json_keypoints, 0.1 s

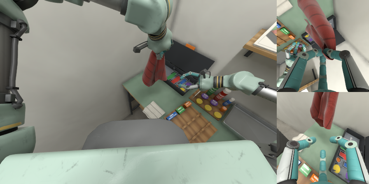R 449 -293 1039, 43 73 -53, 75 -62 -24, 44, tips 0 -30 146, 26 15 147, -26 15 147. L 501 -139 1221, 49 -35 -80, 72 68 15, 0, tips 0 10 144, 4 -4 142, -7 -4 143. Base. Head -3 56. Camera 96 -7 1494, 55 -3 -83, -5 -100 0
{"right": {"points": [397.6, -380.8, 1102.6, 425.2, -273.4, 1046.7, 473.0, -312.7, 1031.1], "thumb": [0.0, -29.7, 146.5], "index": [26.1, 15.0, 147.0], "middle": [-25.8, 15.1, 147.1]}, "left": {"points": [441.9, -96.6, 1317.1, 507.8, -131.9, 1222.6, 493.4, -145.4, 1219.7], "thumb": [0.0, 10.2, 144.0], "index": [3.8, -4.1, 142.3], "middle": [-7.0, -4.1, 143.1]}, "base": [0.0, 0.0, 0.000], "head": [-0.053, 0.979]}

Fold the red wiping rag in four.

{"right": {"points": [397.7, -381.1, 1102.5, 425.1, -273.5, 1046.7, 473.2, -313.1, 1031.0], "thumb": [0.0, -30.0, 146.7], "index": [26.2, 15.1, 147.0], "middle": [-25.9, 15.2, 147.0]}, "left": {"points": [442.8, -99.6, 1325.3, 513.3, -126.1, 1229.9, 484.6, -152.2, 1224.0], "thumb": [0.0, -10.8, 130.3], "index": [-18.5, 10.5, 121.4], "middle": [17.8, 10.0, 122.3]}, "base": [-0.1, 0.0, 0.000]}
